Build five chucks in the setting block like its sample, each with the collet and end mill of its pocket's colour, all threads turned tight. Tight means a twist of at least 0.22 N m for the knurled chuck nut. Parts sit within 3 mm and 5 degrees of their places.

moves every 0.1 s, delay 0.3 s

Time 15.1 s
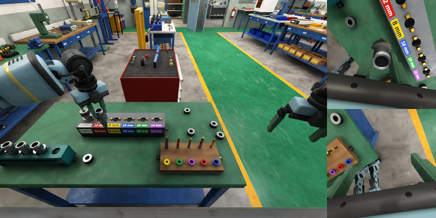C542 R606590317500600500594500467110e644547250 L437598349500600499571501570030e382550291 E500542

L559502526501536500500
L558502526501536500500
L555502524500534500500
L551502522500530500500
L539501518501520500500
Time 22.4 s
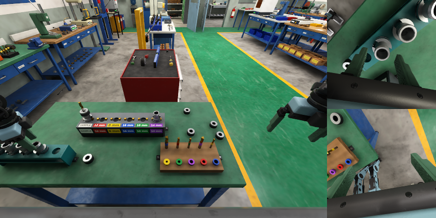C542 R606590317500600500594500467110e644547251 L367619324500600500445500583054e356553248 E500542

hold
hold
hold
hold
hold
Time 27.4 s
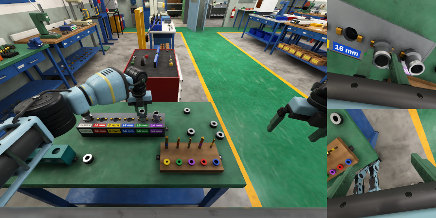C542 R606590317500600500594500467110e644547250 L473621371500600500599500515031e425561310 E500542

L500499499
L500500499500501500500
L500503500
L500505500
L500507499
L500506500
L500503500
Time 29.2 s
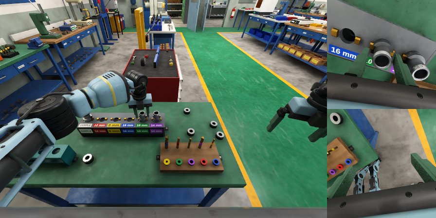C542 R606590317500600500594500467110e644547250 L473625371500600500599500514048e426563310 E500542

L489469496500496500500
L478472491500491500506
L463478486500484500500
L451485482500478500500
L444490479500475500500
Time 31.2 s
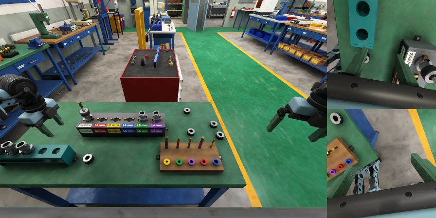C542 R606590317500600500594500467110e644547250 L382613337500600500504500600054e361555262 E500542

L463503485500487501500
L475501490500494501500
L488501496500498500500
hold
hold
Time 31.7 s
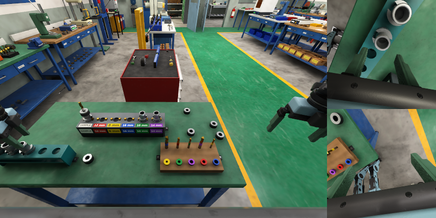C542 R606590317500600500594500467110e644547250 L355616326501600500466500594054e356554249 E500542

L500500500
L500501500500501500500
L500510499500509501500
L501519499500515501500
L501520499500511501500
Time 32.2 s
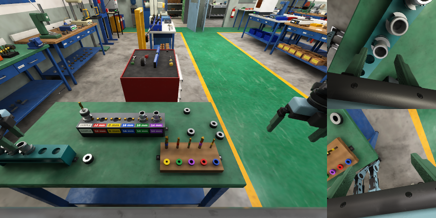C542 R606590317500600500594500467110e644547250 L352616325501600500464500593054e356554248 E500542

L500517500500504500469
L500510500
hold
hold
L500500500
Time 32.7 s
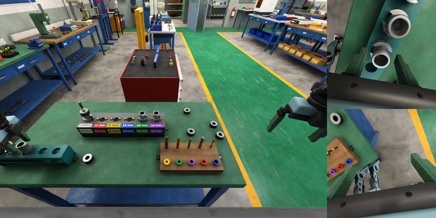C542 R606590317500600500594500467110e644547250 L352625325500600500479500598040e356555249 E500542

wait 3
L500499500
hold
L500496500
L500484500
L500470500
L501457500
L503449500
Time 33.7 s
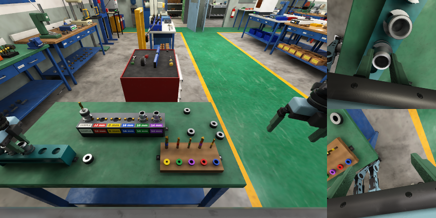C542 R606590317500600500594500467110e644547250 L352624325500600499479501598031e356555249 E500542

L507454503500502500500e500489502
L513466506500504500500
L528478513500512500500
L542484520500520500500
L551489524500524500500
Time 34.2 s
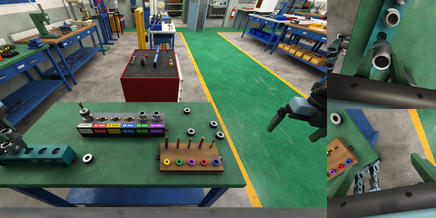C542 R606590316500600500594500467110e644547250 L354602325500600500481500598031e356551248 E500542

L555493525500526500500
L557496526500527500500
L556498526500527500500
L556499526500527500500
L557500525500527500500
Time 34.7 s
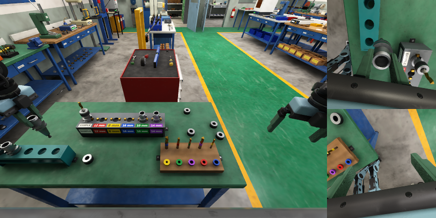C542 R606590316500600500594500467110e644547250 L379596336499600500521500598031e360551260 E500542

L556502525500527500500e528499537
L556503526500527500500
L556503525500526500500
L556506525500526500500
L555506525500527500500
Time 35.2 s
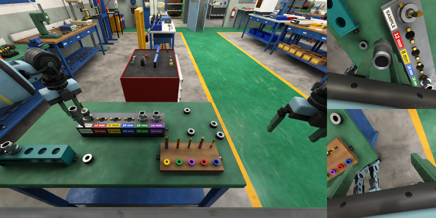C542 R606590317500600500594500467110e644547250 L409597351499600500567501574031e372552281 E500542

L555506525500527499500
L553507523500525500500
L548507521500522500500
L536506516500514500500
L523505511501507500500
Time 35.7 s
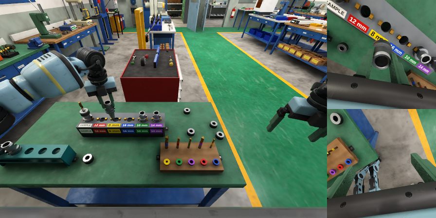C542 R606590317500600500594500467110e644547250 L440601365500600500595500532031e394553300 E500542

L510502505
L502500501
hold
hold
L500501500
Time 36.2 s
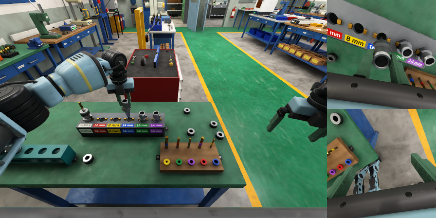C542 R606590317500600500594500467110e644547250 L454604371499600500599500514031e410554307 E500542

L500505500499500499500
L500514500
L500522500500500500500
L500526500
L500524500
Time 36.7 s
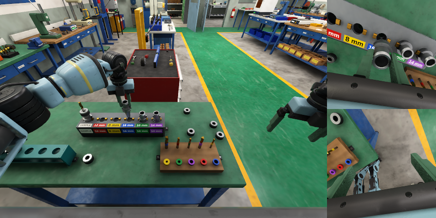C542 R606590317500600500594500467110e644547250 L454607372501600499599500514031e411555307 E500542

L500519500
L500515499
L500507499
L500501500
hold
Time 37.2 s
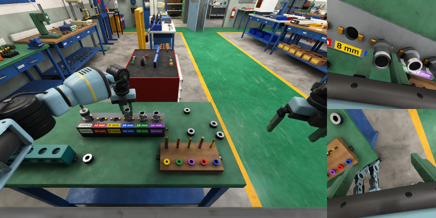C542 R606590317500600500594500467110e644547250 L454620371500600500599500514031e412561307 E500542

hold
L499500500
L499501500
L499503500
L500505500
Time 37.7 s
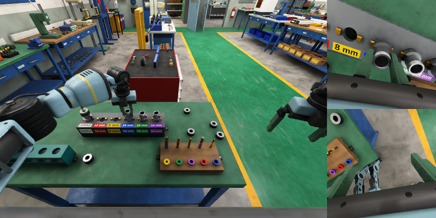C542 R606590317500600500594500467110e644547250 L454621372500600500599500514031e412562307 E500542

L500507499
L501506500
hold
L500501499
hold
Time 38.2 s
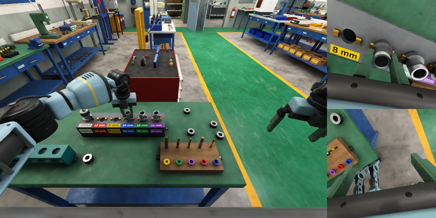C542 R606590317500600500594500467110e644547250 L454625372500600500599500514031e412563307 E500542

hold
L500502499500500500517
hold
hold
hold
hold
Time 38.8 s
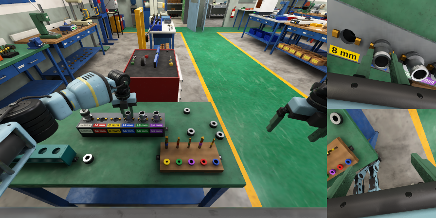C542 R606590317500600500594500467110e644547251 L454625372500600500599500514037e412564307 E500542

L500498500
L500491500
L500480500
L494472498500499500500
L485470494500495500500
L473474489500490500506
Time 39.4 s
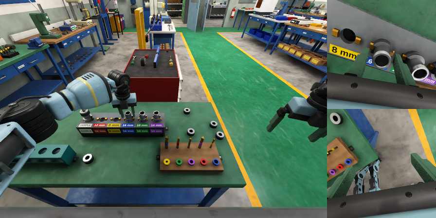C542 R606590317500600500594500467110e644547250 L454624371500600500599500514048e412563307 E500542

L459481484500484500500
L449488480500481500500
L445493478500479500500
L445497478499479500500
L445499478499479500500
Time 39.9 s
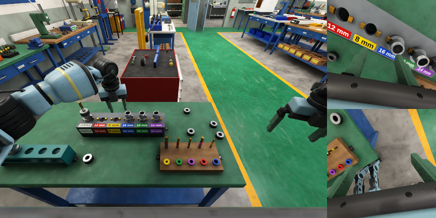C542 R606590317500600500594500467110e644547250 L442610367500600500596500529054e399557302 E500542

L445501478500479500500
L444503477500479500500
L444503477500479500500
L444504478500479500500
L444505478500479500500
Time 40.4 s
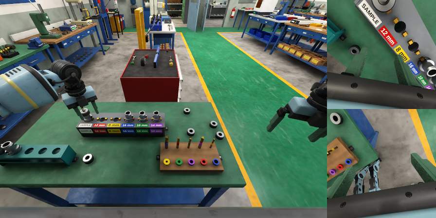C542 R606590317500600500594500467110e644547250 L412609355500600500577500564054e377557286 E500542

L444506478500478500500
L445506478500478500500
L444506478500479500500
L445507478499479500500
L445507478500479500500
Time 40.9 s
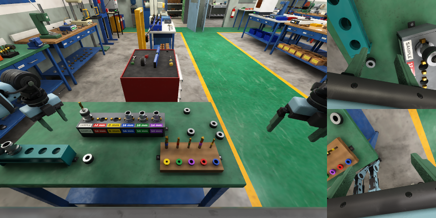C542 R606590317500600500594500467110e644547250 L381611343500600500545500589054e363556267 E500542

L446506478500480500500
L449505479500482500500
L459504483500487500500
L470502488500492501500
L482501494
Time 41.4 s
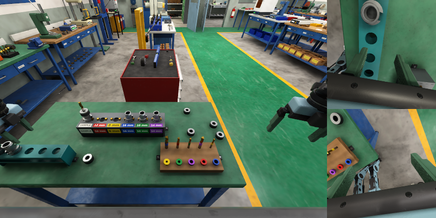C542 R606590317500600500594500467110e644547250 L348615330501600500503500600054e357555252 E500542

L493500498
L499500500500500500500
hold
hold
L501510499500509500500
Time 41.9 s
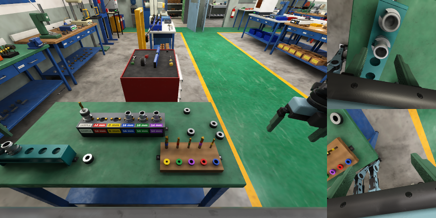C542 R606590317500600500594500467110e644547250 L337616325500600500493500600054e357555251 E500542

L501520499500516500500
L501522500500512500500
L500517500500504500469
L500510500
hold
hold
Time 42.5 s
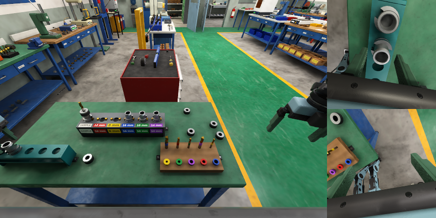C542 R606590317500600500594500467110e644547250 L337623325500600500509500600053e357557251 E500542

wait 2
L500499500
hold
L500496500
L500485500e499492498
L500471500
L501457500
L502450500
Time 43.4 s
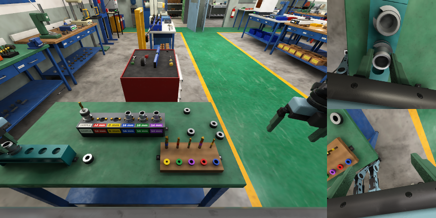C542 R606590317500600500594500467110e644547250 L337625325500600500508500600031e357557251 E500542

L506454502500501500500
L512465506500503500500
L526477513500509500500
L539484519500516500500
L549488523500520500500
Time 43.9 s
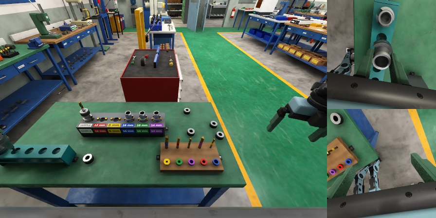C542 R606590317500600500594500467110e644547250 L338604325500600500509500600031e357551250 E500542

L553492526500522500500
L554496526500522500500
L555498526500522500500
L555499526500522500500e515500530
L555500526500522500500e518499532
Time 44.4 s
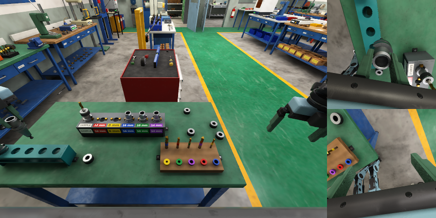C542 R606590317500600500594500467110e644547250 L359596336500600500537500593031e359551259 E500542

L555501526500522500500e521501533
L554502526500522500500e524502533
L554504526500522500500e527502533
L555504526500522500500e530502533
L554505526500522500500e534502532
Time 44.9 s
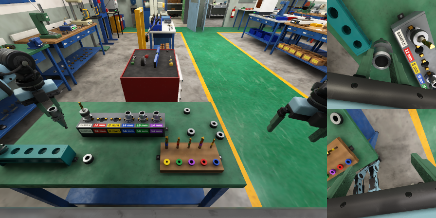C542 R606590317500600500594500467110e644547250 L389596349500600500572500569031e369552276 E500542

L554507525500522500500e537502531
L551507523500521500500
L546508521500518500500
L534506516500512499500
L522504511501506499500
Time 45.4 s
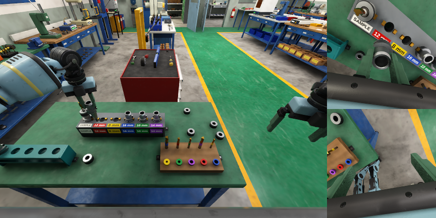C542 R606590317500600500594500467110e644547250 L419600364500600500594500533031e386553294 E500542

L510502505
L503500501
hold
hold
L499501499
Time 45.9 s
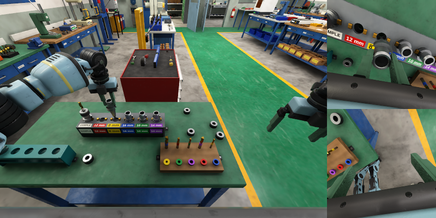C542 R606590317500600500594500467110e644547250 L435604371500600500599500514031e400554303 E500542

L499506500499500501500
L499515500
L500522500
L500526499
L501524499
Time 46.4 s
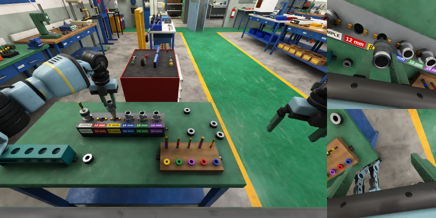C542 R606590317500600500594500467110e644547250 L435606372500600499599500514031e400555303 E500542

L501519500
L500514500
L500507500
hold
L500498500
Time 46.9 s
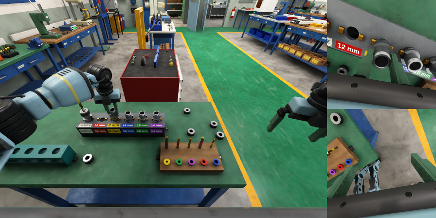C542 R606590317500600500594500467110e644547250 L435620371500600499599500514031e401562303 E500542

hold
hold
L501499500501500500500
L501501500
L500504500
L500505500
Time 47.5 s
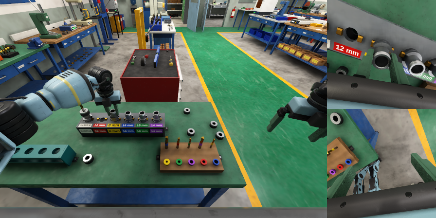C542 R606590317500600500594500467110e644547250 L435621372500600499599500514031e401562303 E500542

L500506499
L500506499
L500503500
hold
L500500500500500500500
